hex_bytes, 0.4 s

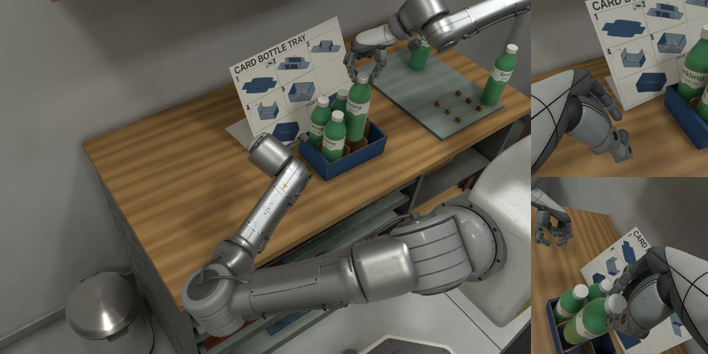R 256 798 1040, 0 100 0, -95 0 30, 23, tips 15 28 134, 26 68 136, 6 67 135, -11 46 61. L 44 974 905, 36 91 23, 53 0 -85, 6, tips 17 -35 122, 18 -66 123, 7 -47 80, -11 -43 71. Base. Camera 1115, 1 75 66, 100 -1 0

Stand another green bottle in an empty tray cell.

7E57F88A580580181CEC08008007F3800800800800800800800800800800800800800800800F12800800800800800800800800800800800800800800800
